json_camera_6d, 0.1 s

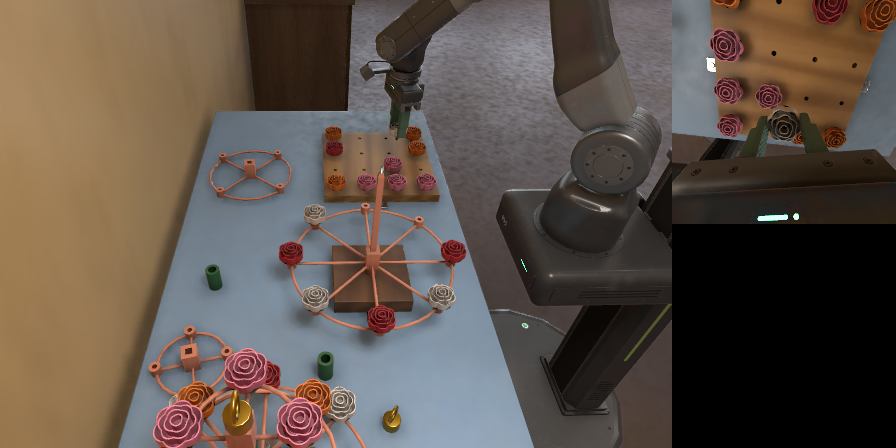R 147 -229 1138, -3 73 68, -26 -66 70, 39. Base. Camera 727, 2 -73 -68
{"arm": {"position": [0.147, -0.229, 1.138], "rotation": [-0.966, 0.158, -0.205, -0.258, -0.664, 0.702], "gripper": 0.039}, "base": [0.000, 0.000, 0.000]}

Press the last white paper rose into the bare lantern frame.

{"arm": {"position": [0.151, -0.199, 1.092], "rotation": [-0.966, 0.158, -0.206, -0.258, -0.660, 0.705], "gripper": 0.038}, "base": [0.000, 0.000, 0.000]}
